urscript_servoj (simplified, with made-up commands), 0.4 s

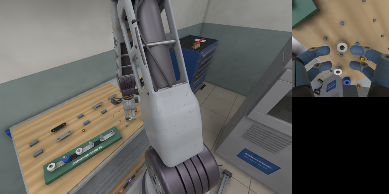R joints 24 30 131 0 19 14, 629 -164 56, 0 0 -100, 79 -62 0, 38, tips 18 -27 131, 18 27 131, -18 27 130, -18 -26 131. Torso joints 464. Base. Camera 242 127 604, 51 -57 -65, -74 -67 0
servoj([0.4152, 0.5252, 2.2870, 0.0078, 0.3254, 0.2441])
rq_move(178)
set_thumb([0.018, -0.027, 0.131])
set_index([0.018, 0.027, 0.131])
set_middle([-0.018, 0.027, 0.130])
set_ring([-0.018, -0.026, 0.131])
set_torso([0.464])
set_base([0.000, 0.000, 0.0000])

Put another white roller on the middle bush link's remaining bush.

servoj([0.4489, 0.5822, 2.2690, 0.0096, 0.2867, 0.2522])
rq_move(177)
set_thumb([0.018, -0.028, 0.131])
set_ring([-0.018, -0.027, 0.131])
